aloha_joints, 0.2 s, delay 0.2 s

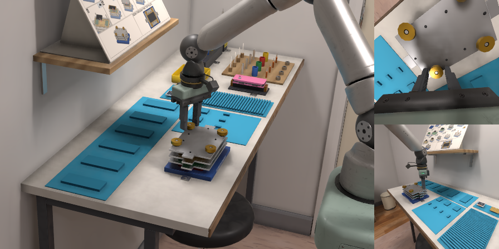R joints 42 39 37 101 -29 50 -144, 548 -135 80, 0 0 -100, 47 89 0, 36. Torso joints 535. Camera 67 1387 839, 28 -86 -43, -94 -33 5
[0.731, 0.682, 0.644, 1.758, -0.515, 0.876, -2.514, 0.33, 0.535]

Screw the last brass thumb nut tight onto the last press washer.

[0.823, 0.735, 0.785, 1.758, -0.639, 0.924, -2.929, 0.33, 0.535]
